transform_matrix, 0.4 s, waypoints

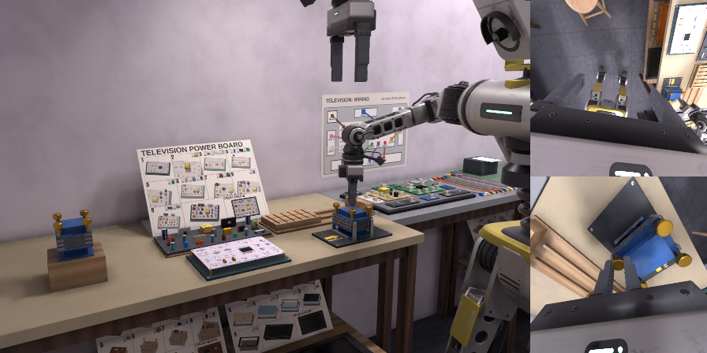R 223 -497 102, 0 0 -100, 22 98 0, 18. L 441 9 492, 0 0 -100, 0 -100 0, 110. Base. Camera 746 800 489, -18 -96 -22, -98 19 -2
right matrix: -0.976 0.218 0.001 0.223 0.218 0.976 0.001 -0.497 -0.001 0.001 -1.000 0.102; gripper: 0.018
left matrix: 1.000 0.000 0.000 0.441 0.000 -1.000 0.000 0.009 0.000 0.000 -1.000 0.492; gripper: 0.110
base: 0.000 0.000 0.000

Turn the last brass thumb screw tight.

right matrix: -0.467 0.885 0.000 0.223 0.885 0.467 -0.002 -0.496 -0.002 0.000 -1.000 0.102; gripper: 0.010
left matrix: 1.000 0.000 -0.001 0.441 0.000 -1.000 0.000 0.010 -0.001 0.000 -1.000 0.492
